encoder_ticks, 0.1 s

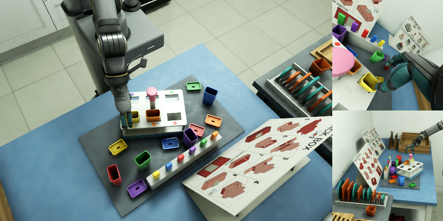R joints 11 7 -10 119 -9 18 15, 475 -153 159, 0 1 -100, 89 -46 0, 54, tips 13 6 105, 18 73 106, 3 73 105. Torso joints 545. Base. Camera 817 -258 785, -40 29 -87, 56 83 2
2169,2130,1933,3400,1944,2251,2219,54,13,6,105,18,73,106,3,73,105,545,0,0,2048

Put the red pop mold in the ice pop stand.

2332,2262,2030,3221,2151,2296,1915,55,13,5,105,18,73,106,3,73,105,545,0,0,2048
